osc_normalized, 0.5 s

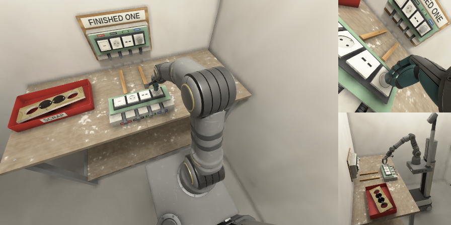R 536 18 113, 1 0 -100, 100 0 1, 10, tips 13 28 104, 20 51 105, 5 50 105. Base. Camera 5 134 643, 54 -19 -82, -34 -94 0

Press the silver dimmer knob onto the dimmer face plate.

[0.002, 0.000, -0.014, 0.000, 0.000, 0.000, 0.74, -0.001, 0.006, -0.002, 0.000, 0.000, 0.000, 0.000, 0.000, 0.000, 0.000, 0.000, 0.000]
